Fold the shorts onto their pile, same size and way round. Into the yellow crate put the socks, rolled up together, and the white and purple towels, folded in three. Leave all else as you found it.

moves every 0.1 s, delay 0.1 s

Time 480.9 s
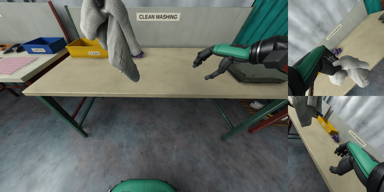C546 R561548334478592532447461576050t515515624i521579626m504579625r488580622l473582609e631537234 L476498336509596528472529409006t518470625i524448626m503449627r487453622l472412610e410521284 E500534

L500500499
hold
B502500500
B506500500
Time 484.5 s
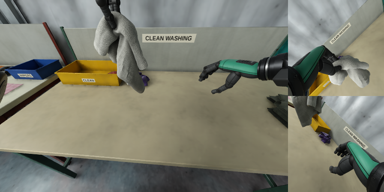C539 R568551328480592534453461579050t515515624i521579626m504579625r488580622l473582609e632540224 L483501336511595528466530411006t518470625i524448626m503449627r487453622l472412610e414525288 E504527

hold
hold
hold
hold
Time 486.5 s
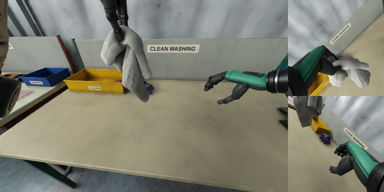C536 R570551325479591536454458578050t515515624i521579626m504579625r488580622l473582609e631546221 L487501336512595528463530412006t518470625i524448626m503449627r487453622l472412610e416525290 E506524

R491496496508495508500 L502484499503500499500
R491496496510494510500 L503482500503500499500
R491496496510493510500 L503481500503500499500
R491496495510493510500 L503480499503500499500
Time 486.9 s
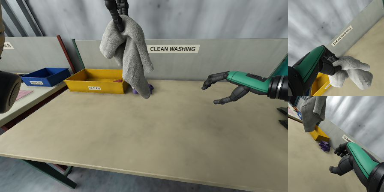C536 R566550324465583544454444569050t515515624i521579626m504579625r488580622l473582609e630554217 L487494336513594531464533413006t518470625i524448626m503449627r487453622l472412610e418522291 E506524

R490495495511493510500 L502480499503500499500
R490496495511493510500 L502480499503500498500
R489496496510493510500 L502480500503500498500
R489496496510493510500 L503480500503500499500
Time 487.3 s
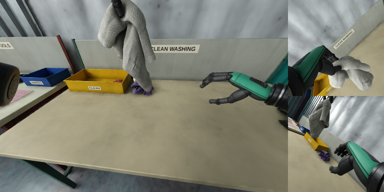C536 R562548323450570552457428555050t515515624i521579626m504579625r488580622l473582609e623569216 L489486336515593534465537414006t518470625i524448626m503449627r487453622l472412610e421518291 E506524

R489496496510493510500 L503480500503500499500
R490496496511493510500 L503480500503500499500
R489497496510493510500 L503480499504501499500
R489497496510493510500 L502481499504500499500
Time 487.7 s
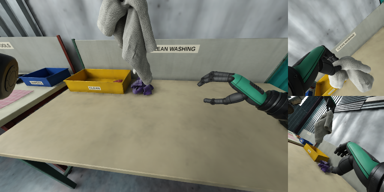C536 R557546321436554555463416539050t515515624i521579626m504579625r488580622l473582609e614583217 L490478336516591538465541416006t518469625i524448626m503449627r487453622l472412610e424513291 E506524

R489496496510493510500 L502480499503500498500
R489496496511493510500 L503480500503500498500
R490497497510494509500 L503481500
R491497498509494509500 L502483500503500499500
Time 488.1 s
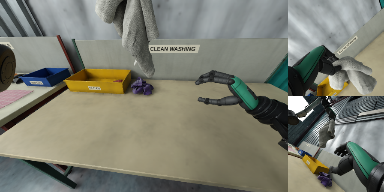C536 R552544320424536555473407523050t515515624i521579626m504579625r488580622l473582609e602594220 L491470336518589542466545418006t518469625i524448626m503449627r487453622l472412610e427508290 E506524

R492497498507495507500 L502485499
R493498498506496506500 L501489499502500499500
R496499498504497503500 L501493500
hold
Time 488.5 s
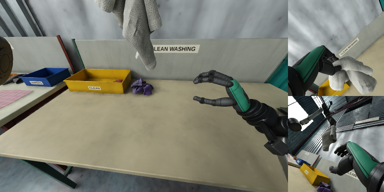C536 R549542319418523553481403512050t515515624i521579626m504579625r488580622l473582609e593600223 L492465336518588544466547419006t518469625i524448626m503449627r487453622l472412610e429505289 E506524

hold
L500499499
hold
hold
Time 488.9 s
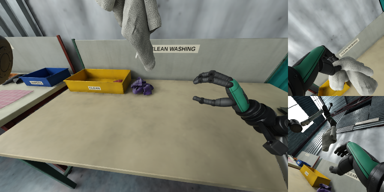C536 R549542319417522552481402512050t515515624i521579626m504579625r488580622l473582609e592600223 L492464336518588544466548419006t518469625i524448626m503449627r487453622l472412610e429505289 E506524

hold
hold
hold
hold
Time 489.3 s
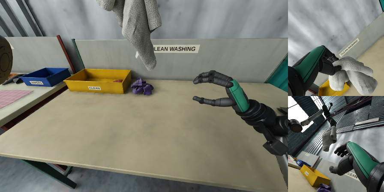C536 R549542319418522552481403512050t515515624i521579626m504579625r488580622l473582609e592600223 L492464336518588544466548419006t518469625i524448626m503449627r487453622l472412610e429504289 E506524

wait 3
R500498500 L500499500
R499494499e493498502 L500493498501500500500e502496499
R499486499501500500500e484494504 L500485497e505490499
R500477498e479486505 L499477495e508483497
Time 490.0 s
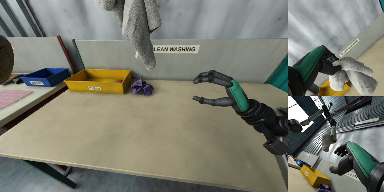C535 R548542319418522552481402512050t515515624i521579626m504579625r488580622l473582609e591601224 L492464337518588545466548419006t518469625i524448626m503449627r487453622l472412610e430505289 E506524

R500472498e482480505 L499472496e509479496
R499471498500500500500e485477505 L500470498501500500500e510477495
R500475500e488477503 L500474500e507479496
R501477501e490477502 L500478501e505480496
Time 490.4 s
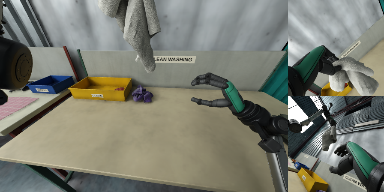C533 R549542324417521552481402511050t515515624i521579626m504579625r488580622l473582609e584605232 L492463341518587545466549419006t518469625i524448626m503449627r487453622l472412610e434508293 E506524

R500479500e492477500 L500479501e504481496
R500479500e492477500 L500478501e505480496
R500479500e492477500 L500478501e505480496
R500478500e492477501 L500479501e505481496
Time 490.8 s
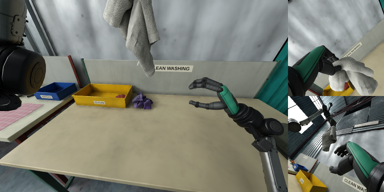C530 R550544328418521552481402511050t515515624i521579626m504579625r488580622l473582609e581607237 L493465345518587545466548419006t518469625i524448626m503449627r487453622l472412610e437511295 E506524

R500480501e492477501 L500480501e505482497
R500483501e491478500 L500483502e505484498
R500488501499500500500e490480498 L501488502499500500500e504489500
Re492489498 L501496502e504496501
